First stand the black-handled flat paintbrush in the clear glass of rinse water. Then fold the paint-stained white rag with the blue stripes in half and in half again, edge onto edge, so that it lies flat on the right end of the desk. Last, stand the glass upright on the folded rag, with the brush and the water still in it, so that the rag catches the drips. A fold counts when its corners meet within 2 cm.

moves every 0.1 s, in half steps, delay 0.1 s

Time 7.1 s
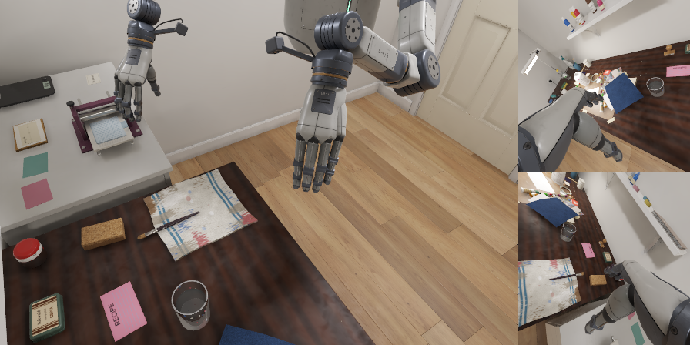C544 R428621438499600500474500403096t515488623i521606624m504606625r487607622l472604602e442523505 L521602365500600499526501597096t515512623i521394624m504394625r487393622l472396602e582586415

hold
Rm500498500
Ri498500500m500481499r500489501l500498501
Ri496500500m500456485r500458494l502476507
Ri495500500m502444462r502436467l506446496
Ri496500500m502457456r503447447l507438468
Rm502480467r502475452l504460454
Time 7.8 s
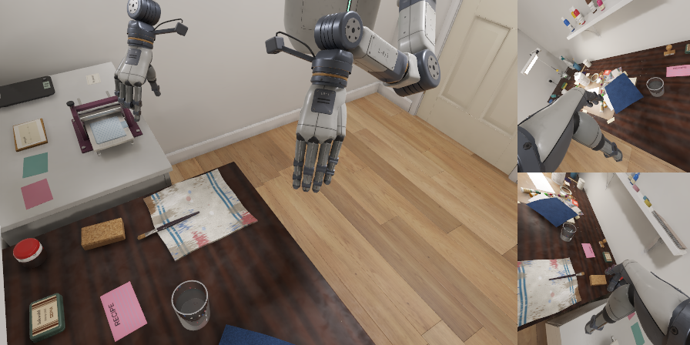C544 R428621438499600501474500403074t515488623i516605624m505549592r489544593l477552599e442523505 L521602365500600499526501597096t515512623i521394624m504394625r487393622l472396602e582586415

Rl502486464
Rm500498493r500500493
Rt500501501i500498501m500500495r500500497l501501493
R506498493500494500500t500512502i500484500 L515496504500506500500e522498495
R512496482500486500500t500511501 L537492514500514500500e553496492
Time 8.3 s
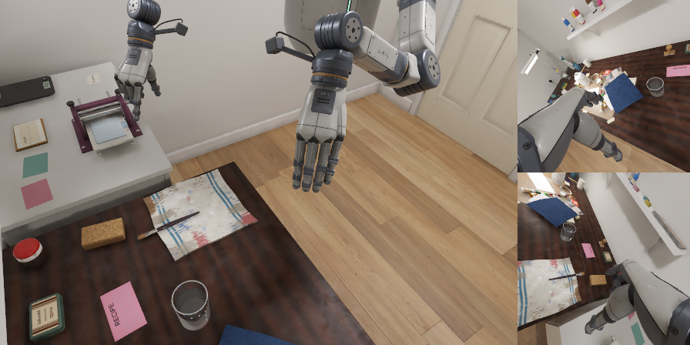C544 R428621438500600500476500403068t515490624i515601625m506543575r490540566l479539560e442522505 L522601365500600499528501596096t515512623i521394624m504394625r487393622l472396602e584586415

R519492468500478500500t500514501l500500499 L562488521500522500500e575502498
R527490458500472500500i500489486 L580486528500530500500
R529488452500468500500i501488483 L591482532502534499500
R531488451500466500500t500501497i501490485 L593480533502534499500
R531494451498464501500t500504494i501491494 L593482533502534499500
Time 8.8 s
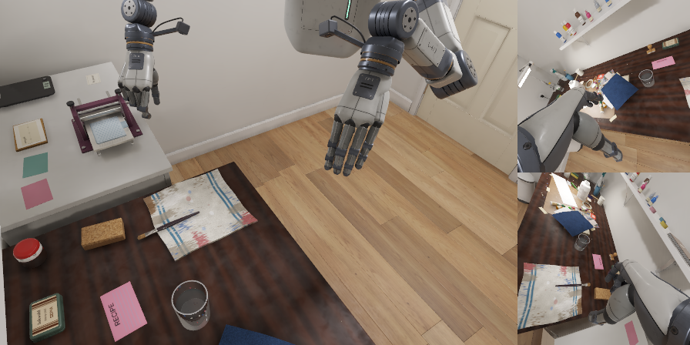C544 R435618427499600501502501400041t515504625i516577609m506544574r490540566l478539559e445517489 L543597373500600499552501585096t515512623i521394624m504394625r487393622l472396602e608587417

R530498454497464499500t501510486i501490499 L596482535502536499500
R529508457499466498500t500511483i501490500 L593480533502536499500
R529520457500468500500t500510487i500495500 L591480532502536499500
R527538458500468500500t500509493i500497500 L592482532502534499500
R524558459499468498500t501510498 L591482532502534499500
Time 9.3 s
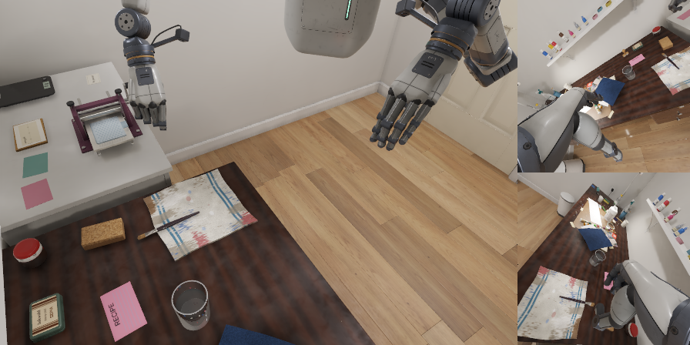C544 R443623414500600501534501406022t516519607i517567608m506543574r490540566l478539559e446522473 L569592382500600500577501564096t515512623i521394624m504394625r487393622l472396602e632584429

R521566467497472499500t501504499i501497499 L578484529502530499500
R514556477498478501500t501507498i502490496m500500498r500500498l501500498 L559488520502522499500
R507534486498488501500t501502500i500499500m500500501r500500501l501500500 L538492512502514499500
Rt500503500i499502501m500500501r500500501
R500502500t500501500i499502501m500500501r500500501l500500501
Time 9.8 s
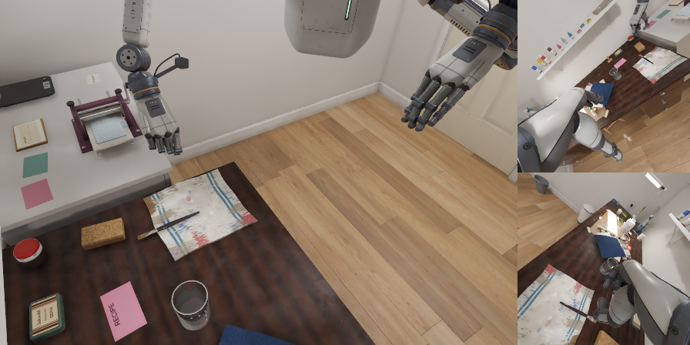C544 R447635409500600500550500413012t517527606i518563607m506543574r490540566l479539559e446533465 L582589387500600500587500549096t515512623i521394624m504394625r487393622l472396602e641580437

R500500500500500500500t500501501i499502501 L500500500500500500500
Ri500501500
hold
R498502501i500501500 L500504500
R498510501e500510500 L500512500e500510500
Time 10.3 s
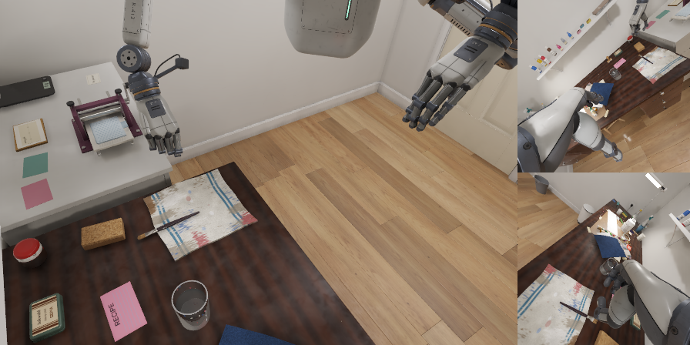C544 R447635409500600500550500413012t517528607i518565608m506543574r490540566l479539559e446533465 L582589387500600500587500548096t515512623i521394624m504394625r487393622l472396602e641580437

R500522500e500522500 L500520500e500522500
R500532500e500532500 L500530500e499532498
R500538500e500538500 L500538500e500538500
R500546500e500546500 L500548500e502542504
R500552500e497550499 L500552500e502546504
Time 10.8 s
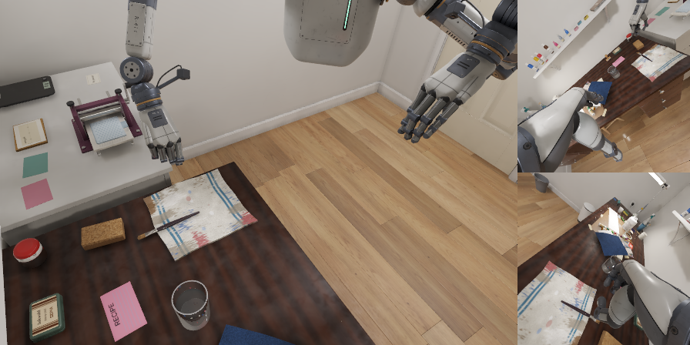C544 R447643409500600500550500413012t517528607i518566608m506543574r490540566l479539559e446540465 L582597388500600500587500549096t515512623i521394624m504394625r487393622l472396602e641586437

R500548500e497548499 L500548500e501544502
R500542500e500542500 L500542500e500542500
R500540500e500540500 L500540500e500542500
R500538500e500538500 L500538500e499540498
R500540500e500540500 L500540500e500540500
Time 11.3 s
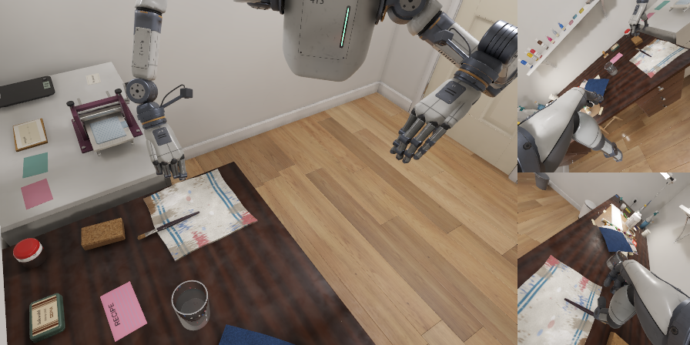C544 R447657409500600500550500413012t517528607i518566608m506543574r490540566l479539559e445555464 L582611387500600500587500549096t515512623i521394624m504394625r487393622l472396602e641601437

R500542500e500542500 L500542500e500540500
R500540500e500540500 L500540500e500540500
R500538500e500538500 L500540500e500540500
R500538500e500538500 L500538500e499540498
R501540502e500540500 L500538500e499540498
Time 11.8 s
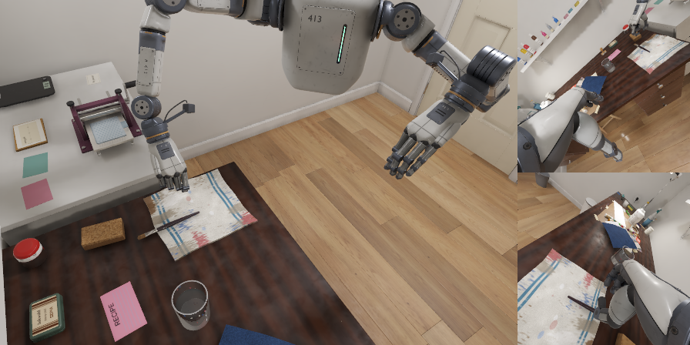C544 R447668409500600500550500413012t517528607i518566608m506543574r490540566l479539559e445566464 L582622387500600500587500549096t515512623i521394624m504394625r487393622l472396602e641612437

R500540500e500540500 L500540500e500540500
R500538500e500540500 L500540500e500538500
R500540500e500542500 L500540500e500540500
R500542500e500542500 L500542500e500542500
R500542500e500542500 L500542500e500540500
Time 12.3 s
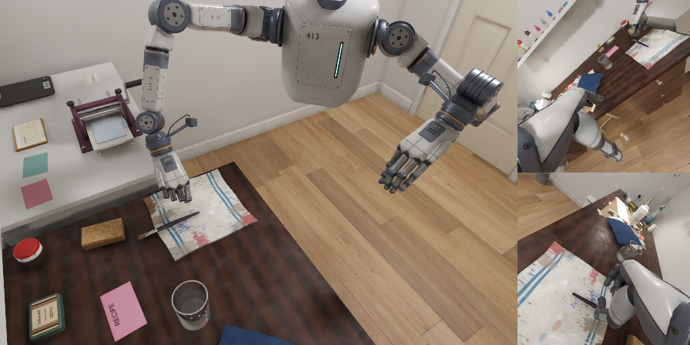C544 R447678409500600500550500413012t517528607i518566608m506543574r490540566l479539559e445575464 L582632387500600500587500549096t515512623i521394624m504394625r487393622l472396602e642621437

R500540500e500540500 L500540500e500540500
R500538500e500538500 L500538500e499538498
R500534500e501534502 L500534500e498538496
R500524500e503528503 L500524500e498534495
R500514500e503516501 L500514500e498520496
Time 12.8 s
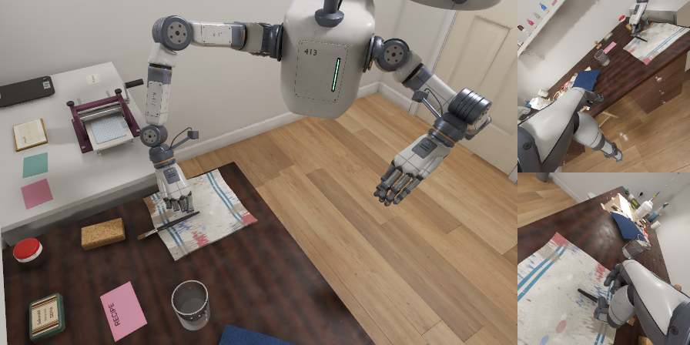C544 R447689409500600500550500413012t517528607i518566608m506543574r490540566l479539559e446588465 L582643387500600500587500549096t515512623i521394624m504394625r487393622l472396602e641634437

hold
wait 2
R500502500
hold
R500496500
R500482500
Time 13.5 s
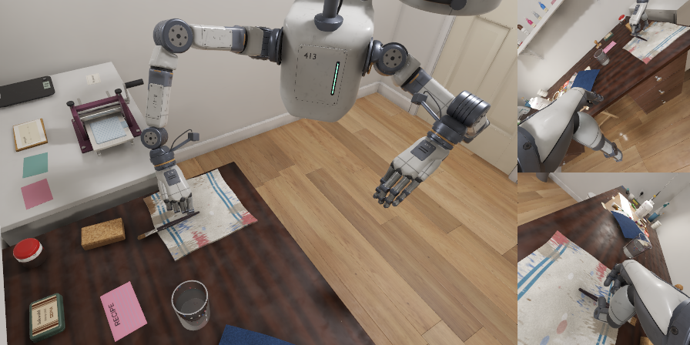C544 R447690409500600500550500413012t517528607i518566608m506543574r490540566l479539559e446588465 L582644387500600500587500549096t515512623i521394624m504394625r487393622l472396602e641634437

R500470500
R501468502e500478515
R501472502
R500486500
hold
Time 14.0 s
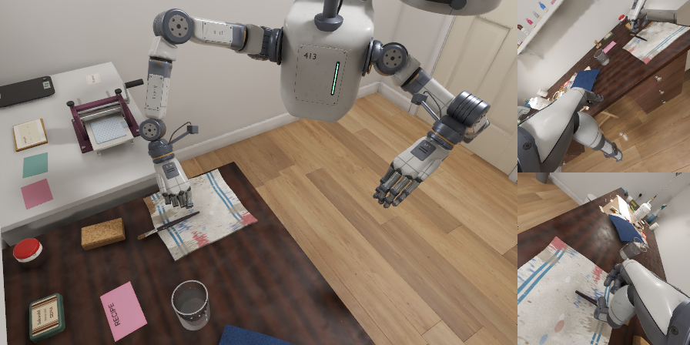C544 R447682409500600500550500413012t517528607i518566608m506543574r490540566l479539559e446583467 L582644387500600500587500549096t515512623i521394624m504394625r487393622l472396602e641634437

hold
hold
R500500500
R497498499
R493492499496504500500
R488486497494506501500
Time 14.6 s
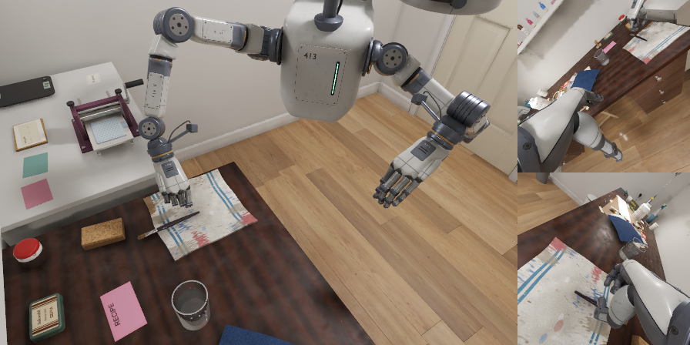C544 R446682409500600499549499413012t517528607i518566608m506543574r490540566l479539559e446582468 L582644387500600500587500549096t515512623i521394624m504394625r487393622l472396602e641634437

R481478497492510501500
R476474495489512500500
R472468497487514499500e492490532
R469464498485518500500e494486535
R468460497484520498500
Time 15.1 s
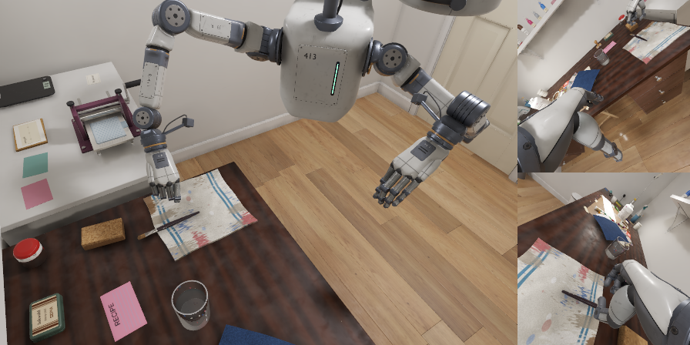C544 R440675407499599490539491409012t517528607i518566608m506543574r490540566l479539559e444581474 L582644387500600500587500549096t515512623i521394624m504394625r487393622l472396602e641635437

R469458498483522496500
R468458501481522497500
R470456502481524495500e488502558
R475458502481524491500e490506557
R481460502480524489500e490514561
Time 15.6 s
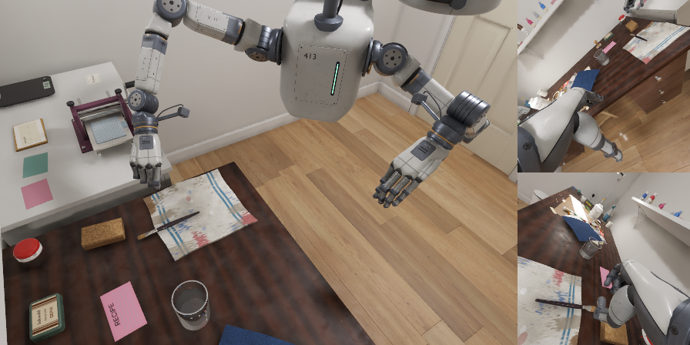C544 R431662407499596471516471406012t517528607i518566608m506543574r490540566l479539559e440580492 L582644387500600500587500549096t515512623i521394624m504394625r487393622l472396602e641635437

R486462502479524487500e490522561
R491466500484524488500e492528556
R495472498486524489500e492534552
R499476498492522491500e493538544
R505480496496518491500
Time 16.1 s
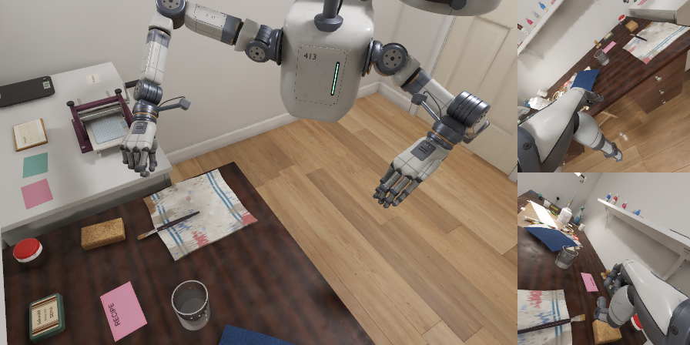C544 R429653406501590457491457410012t517528607i518566608m506543574r490540566l479539559e438588507 L582644387500600500587500549096t515512623i521394624m504394625r487393622l472396602e641635437

R515484494500514489500
R522488490502510490500e494552520
R518504490508504499500e491570510
R501530493517498510500e492580497
R487552499525492517500e495582483
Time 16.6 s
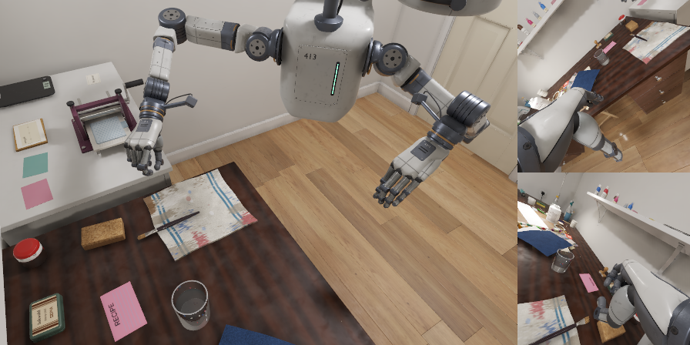C544 R433652404502592461482461409012t517528607i518566608m506543574r490540566l479539559e436600511 L582644387500600500587500549096t515512623i521394624m504394625r487393622l472396602e641635437

R485562506530486518500e499572477
R492562508529482516500e502564475
R505560507527476512500e506566473
R514554507525470507500e510562472
R522546506521468504500e511554471
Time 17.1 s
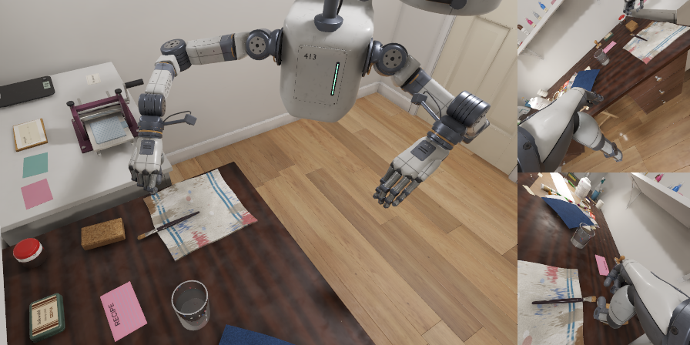C544 R432668406494599485503485401012t517528607i518566608m506543574r490540566l479539559e436621505 L582644387500600500587500549096t515512623i521394624m504394625r487393622l472396602e641635437

R528540505517468504500e514550472
R532536503513466501500e515546474
R532532503510468498500e513538475
R531524502507470497500e514532477
R529518502507472497500e514528477
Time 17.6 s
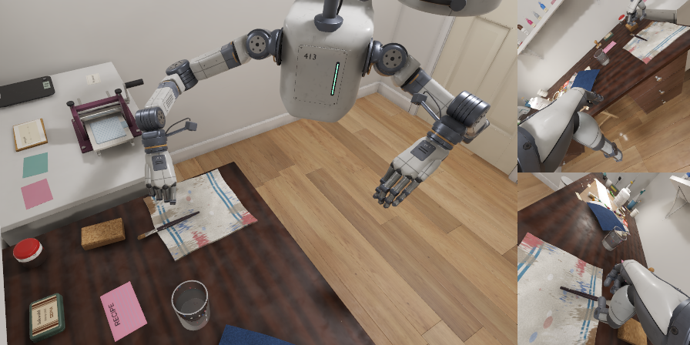C544 R440679408497600497533498406012t517528607i518566608m506543574r490540566l479539559e440634498 L582644387500600500587500549096t515512623i521394624m504394625r487393622l472396602e641635437

R527514501505476496500e512522482
R522512501503480497500e509516485
R515508500501486497500e507512490
R511504500499492498500
R506502499500496500500
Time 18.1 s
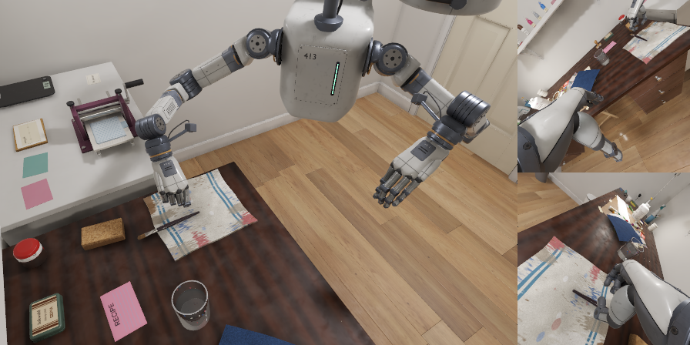C544 R447682409500600500551500414012t517528607i518566608m506543574r490540566l479539559e443640493 L582644387500600500587500549096t515512623i521394624m504394625r487393622l472396602e641635437

hold
hold
R498502501
R498520501
R501540502
R501552502
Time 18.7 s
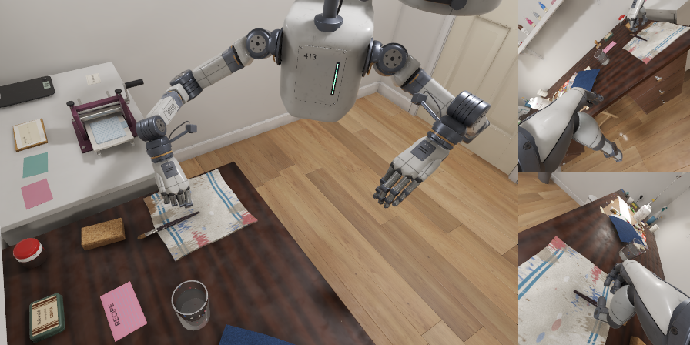C544 R447685409500600500552500414012t517528607i518566608m506543574r490540566l479539559e444641493 L582644387500600500587500549096t515512623i521394624m504394625r487393622l472396602e641635437

R501554502
R501556502
R500554500
R500542500
R501528502
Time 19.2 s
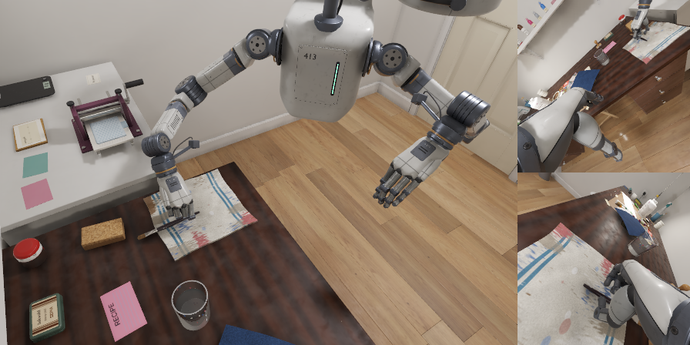C544 R447700409500600500552500414012t517528607i518566608m506543574r490540566l479539559e447646492 L582644387500600500587500549096t515512623i521394624m504394625r487393622l472396602e641635437

R500520500
R500516500
R500510500
hold
hold
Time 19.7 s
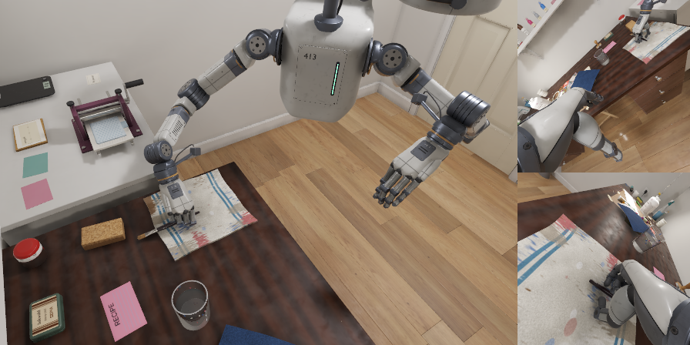C544 R447704409500600500551500414012t517528607i518566608m506543574r490540566l479539559e448648492 L582644387500600500587500549096t515512623i521394624m504394625r487393622l472396602e641635437

R500504500t500500499
R500506500
R500506500
hold
R500504500
hold
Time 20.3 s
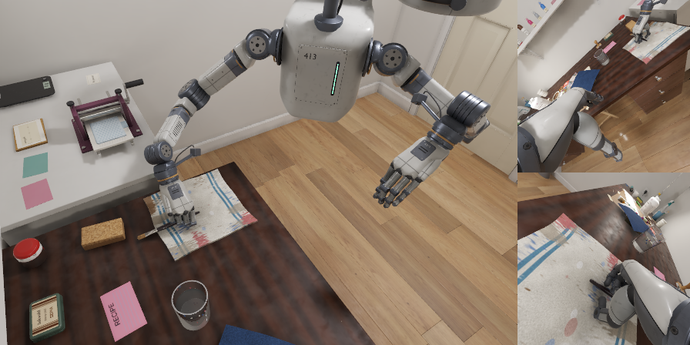C544 R447705409500600500552500414011t517528606i518565607m506543574r490540566l479539559e448648492 L582644387500600500587500549096t515512623i521394624m504394625r487393622l472396602e641635437

R500502500t500500501
R500498500i499501501
R500492500
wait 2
Rt500505500i500495500
Ri501495500
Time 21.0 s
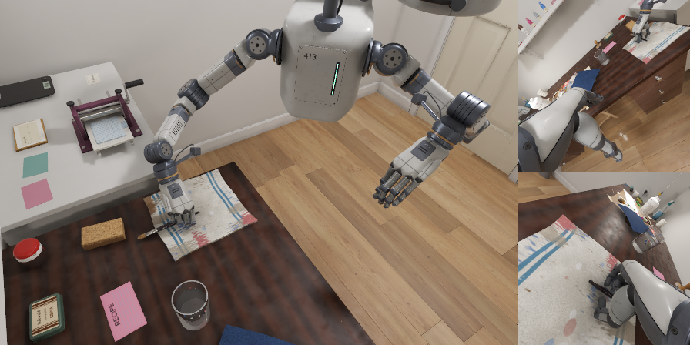C544 R447704409500600500552500414012t517528607i517566608m506543574r490540566l479539559e448648492 L582644387500600500587500549096t515512623i521394624m504394625r487393622l472396602e641635437

Ri501494500
Ri501494500
Rt500501500i500494500
Rt500501500i500494500
Rt500502500i500494500
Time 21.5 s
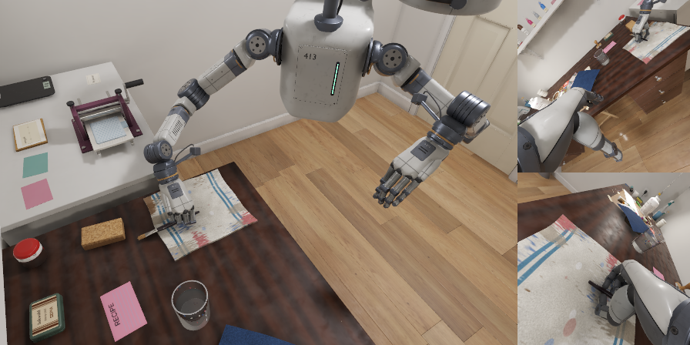C544 R447704409500600500552500414003t517533607i518558609m506543574r490540566l479539559e448648492 L582644387500600500587500549096t515512623i521394624m504394625r487393622l472396602e641635437

Rt500503500i501494499
Rt500501499i500498498
Rt501504497i501495496m500500499r500500499l500500499
Rt501507496i502492495m500500497r500500497l501500497
Rt501508496
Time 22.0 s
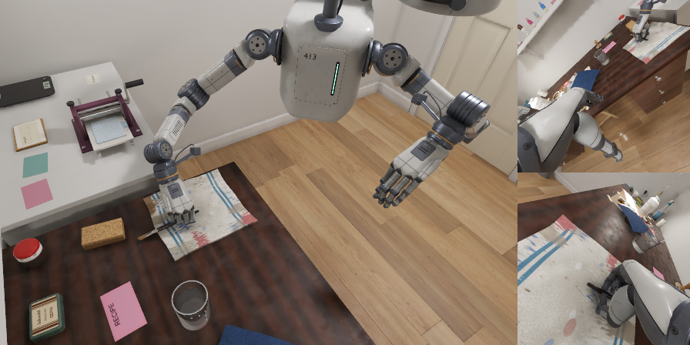C544 R447704409500600500552500414000t517534607i519554608m506543574r490540566l478539559e448648492 L582644387500600500587500549096t515512623i521394624m504394625r487393622l472396602e641635437

R500498500m500500497r500500497
R500492500m500500497r500500497l501500498
R500486500m500500497l501500498
R500482500m500500497r500500497l500500498
R500480500m500500497r500500497l500500498
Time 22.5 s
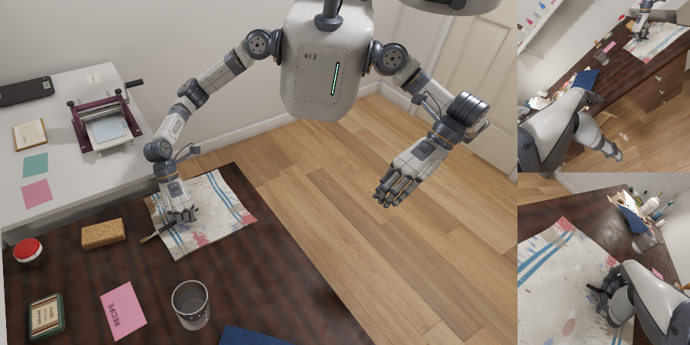C544 R447702409500600500552500414000t517535606i520553608m506543568r490540561l479539555e447647492 L582644387500600500587500549096t515512623i521394624m504394625r487393622l472396602e641635437

R500472500
R500464500m500500497r500501498l500501498
R500460500
R500466500
R500480500i500492495m500501498r500501499l500501499
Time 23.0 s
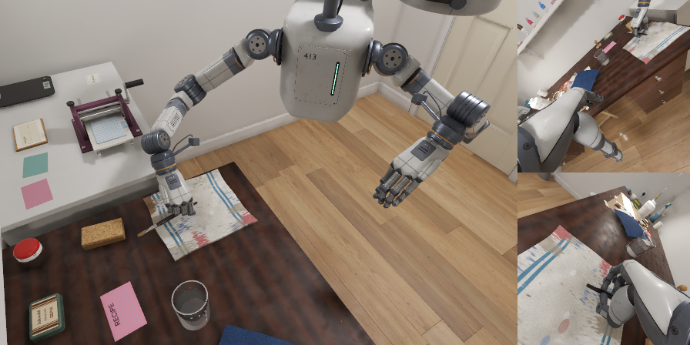C544 R447692409500600500551500414000t517535606i520553608m506543564r490540558l479540553e445643493 L582644387500600500587500549096t515512623i521394624m504394625r487393622l472396602e641635437

hold
R500500500499500498500
Rt501507497m500501500r500501499l500501499
R500500500
R501498497500502500500
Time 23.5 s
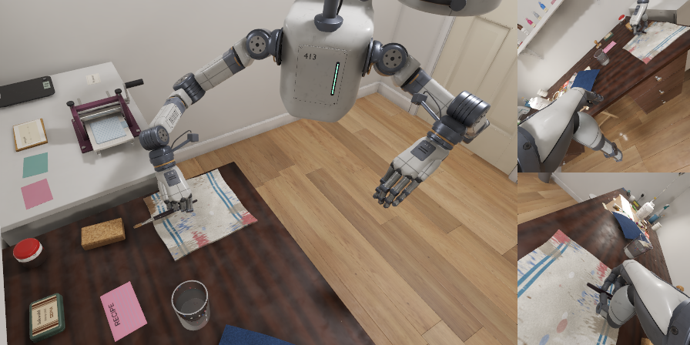C544 R447691409500600500551500414000t517535606i519553608m506544563r490541557l478541552e445643493 L582644387500600500587500549096t515512623i521394624m504394625r487393622l472396602e641635437

R508488483499508494500r499501499
R519476468497514488500
R526468454495520483500
R532460443492526477500
R534458439491528475500
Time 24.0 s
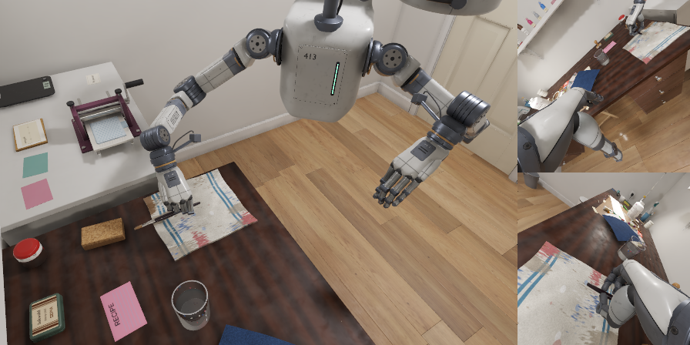C544 R452685401511599496540492408000t517535606i519553608m506545563r490542556l478542551e447645488 L582644387500600500587500549096t515512623i521394624m504394625r487393622l472396602e641635437

R533456440494526476500
R530456439494526476500
R527456438492528477500
R525458441492528477500
R523456442491528475500
